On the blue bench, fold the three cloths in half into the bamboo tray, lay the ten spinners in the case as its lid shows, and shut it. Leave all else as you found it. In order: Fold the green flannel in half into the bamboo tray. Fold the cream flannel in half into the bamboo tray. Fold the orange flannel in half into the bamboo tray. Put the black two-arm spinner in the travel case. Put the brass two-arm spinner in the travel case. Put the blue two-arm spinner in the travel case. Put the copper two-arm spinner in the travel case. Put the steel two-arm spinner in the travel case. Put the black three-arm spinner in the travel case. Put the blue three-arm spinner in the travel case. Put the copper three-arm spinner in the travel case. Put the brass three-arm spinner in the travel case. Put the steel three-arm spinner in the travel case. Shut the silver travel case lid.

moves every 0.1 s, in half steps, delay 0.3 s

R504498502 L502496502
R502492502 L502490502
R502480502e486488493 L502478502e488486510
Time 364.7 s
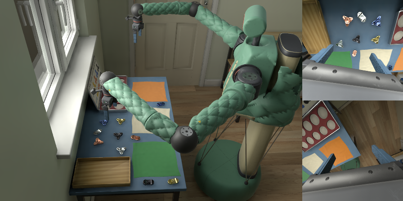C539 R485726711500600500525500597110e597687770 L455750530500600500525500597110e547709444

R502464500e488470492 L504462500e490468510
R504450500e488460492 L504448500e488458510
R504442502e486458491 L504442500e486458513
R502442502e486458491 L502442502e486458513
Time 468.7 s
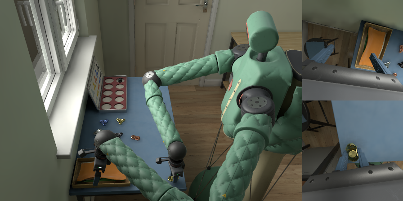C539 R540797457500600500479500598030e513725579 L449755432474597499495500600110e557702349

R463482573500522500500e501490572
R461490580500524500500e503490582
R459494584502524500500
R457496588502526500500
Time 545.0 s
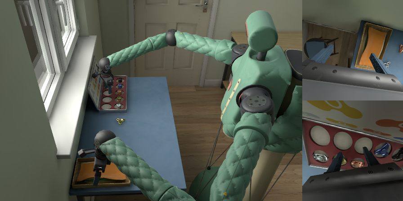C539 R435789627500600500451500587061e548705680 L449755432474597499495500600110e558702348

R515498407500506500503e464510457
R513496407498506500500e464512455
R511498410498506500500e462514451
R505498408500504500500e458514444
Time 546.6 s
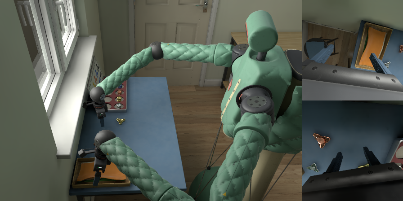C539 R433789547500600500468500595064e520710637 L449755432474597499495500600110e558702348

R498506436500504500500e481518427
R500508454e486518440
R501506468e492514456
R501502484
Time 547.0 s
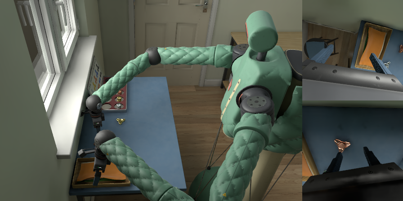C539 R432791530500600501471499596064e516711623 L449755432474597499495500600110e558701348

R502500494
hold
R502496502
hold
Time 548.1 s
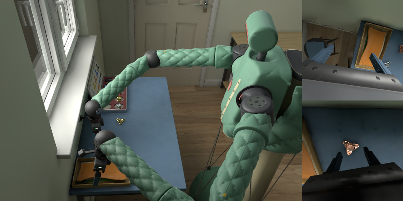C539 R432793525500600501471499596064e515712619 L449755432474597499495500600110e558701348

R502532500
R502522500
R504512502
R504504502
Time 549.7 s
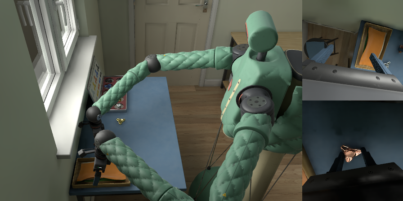C539 R432804524500600499468501595051e516719617 L449755432474597499495500600110e558701348

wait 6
R502492502
R502484502e493494482
R502472500500500500500
R502462502
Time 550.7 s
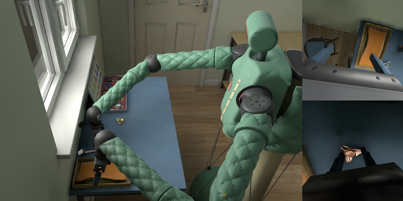C539 R432804525500600499468501595051e516719617 L449755432474597499495500600110e558702348

R502454512500502500500
R501450522500504500500
R503456536500506500500
R506462550500508500500
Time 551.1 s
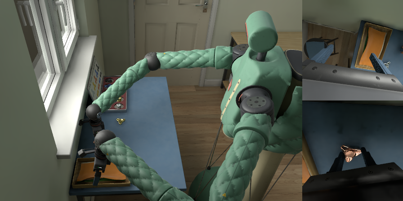C539 R432797525500600500469500595051e515715619 L449755432474597499495500600110e558702348

R509470568500512500500e509488540
R511480578500514498500e516492547
R515488589500516498500e522500557
R517494591500518500500e524504557
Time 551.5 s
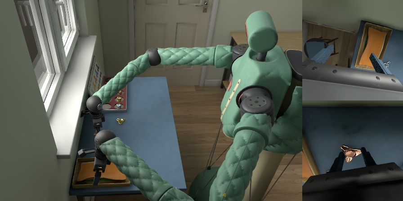C539 R433790535499600500474500597051e517711629 L449755432474597499495500600110e558702348

R516496595500518500500e526504557
R516496593500518500500e526504553
R518498595500518500500e530502557
R518496593500518500500
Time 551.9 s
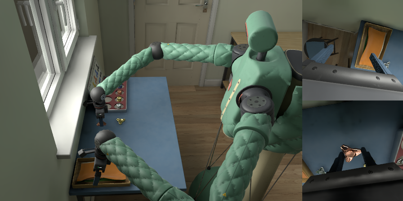C539 R436788555500600500487500599051e524709644 L449754432474597499495500600110e558701348

R516496595500518498500
R512496594500518498500
R506496596500518500500e527504539
R502496594500518500500e525498535
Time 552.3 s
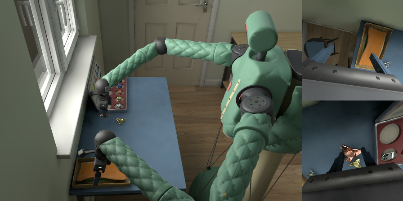C539 R439788573500600500499500600051e530709656 L449755432474597499495500600110e558702348

R496496594500520500500e523502529
R490498594502520500500e521506523
R488496595502518500500e515502517
R488496597500518500500e515502517
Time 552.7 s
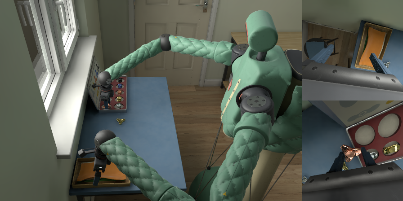C539 R439788595500600500515500599051e540708670 L449755432474597499495500600110e558702348

R488496597500518502500e519504519
R490498594500518502500e513506514
R491498590500518500500e510506510
R489498592500518500500e506506506
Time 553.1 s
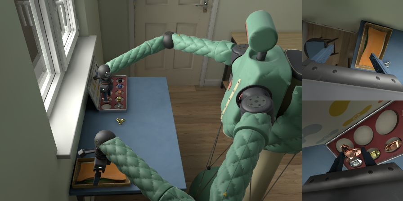C539 R436788616500600500528500596051e545707676 L449755432474597499495500600110e558702348

R491504582500516500500e504508502
R495508572502514500500
R498512558502510500500
R499510540
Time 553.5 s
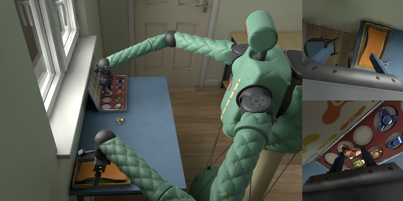C539 R434789634500600500540500592051e549707681 L449755432474597499495500600110e558701348

R501508526500502502500
R503504514
R502502506
hold
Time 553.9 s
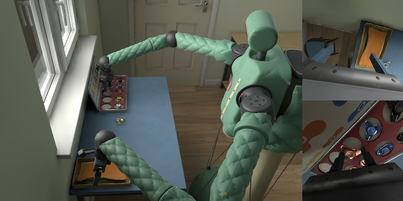C539 R433792643500600501544499590051e551708682 L449755432474597499495500600110e558701348

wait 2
R502498500
R504502500
R504506500498502500500
R502508502
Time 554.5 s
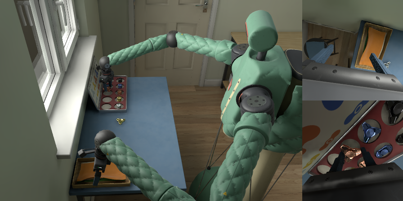C539 R433793644500600501545499589051e552709682 L449755432474597499495500600110e558701348

R502508500
R502508500
R502508500
R502508502
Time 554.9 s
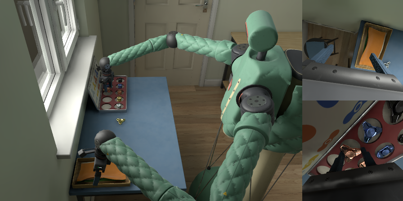C539 R433795644500600500545500589051e552710682 L449755432474597499495500600110e558701348

R502508502
R502508502
R502506500
R504506500
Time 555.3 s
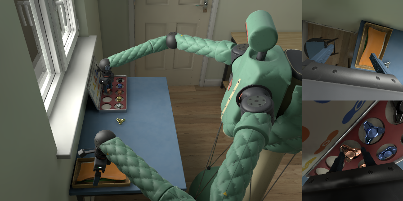C539 R433797644500600500545500589051e551711682 L449755432474597499495500600110e558701348

hold
R502500502
hold
hold
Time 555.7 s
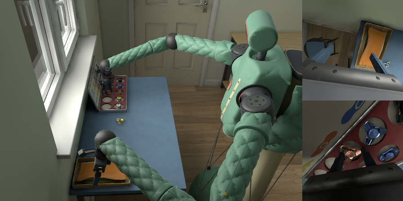C539 R433800644500600500545500589051e551713681 L449755432474597499495500600110e558701348

R502498500500500500510
R502498500500500500507
hold
hold
hold
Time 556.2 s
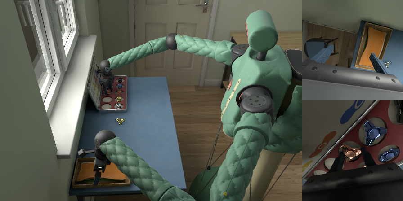C539 R433800644500600500546500589057e551713681 L449755432474597499495500600110e558701348

hold
R502492502
R502486502
R504476500e488492490
R506468496e486490491
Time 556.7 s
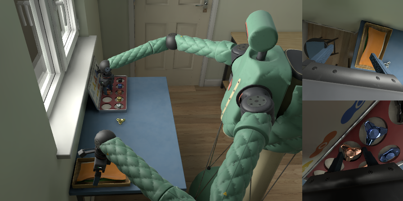C539 R433800644500600500546500589058e551713681 L449755432474597499495500600110e558701348

R507460486500498500500e490488492
R513460471500496500500
R520468453500492500500
R526476439498488500500
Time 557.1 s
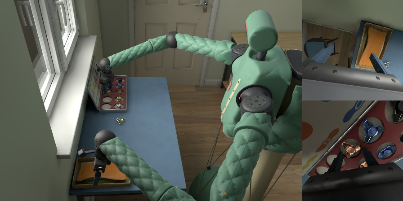C539 R434795643500600500545500589058e551710682 L449755432474597499495500600110e558702348

R531484425498484500500
R537490415500482500503e479502481
R539496408500482500500e479502479
R537496409500480500500e475504475
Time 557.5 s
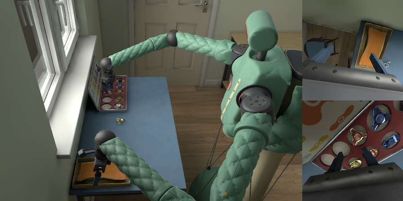C539 R439789630500600500537500593058e552708683 L449755432474597499495500600110e558702348

R539500406498480498500e475510473
R539498408498480498500e475514471
R539498408500480500500e473512469
R537498411500480500500e471508467
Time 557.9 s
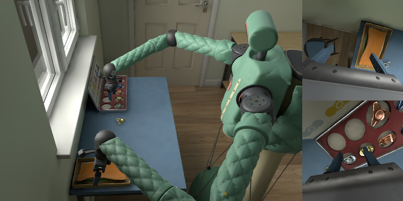C539 R446789610500600500524500597061e549707680 L449755432474597499495500600110e558702348

R539498408498480500503e469512463
R537496411498480500500e469512461
R535500415500482500500e466510459
R533504423500486500500
